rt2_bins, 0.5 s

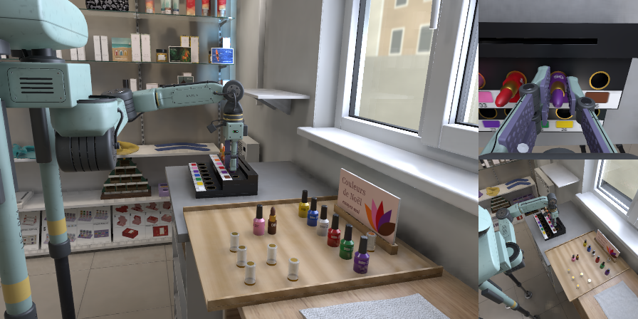R 611 321 84, 0 0 -100, 0 -100 0, 19. Base. Camera 390 -801 402, 21 95 -25, 98 -21 2

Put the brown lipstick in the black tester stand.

0 128 128 128 128 128 128 180 128 128 128
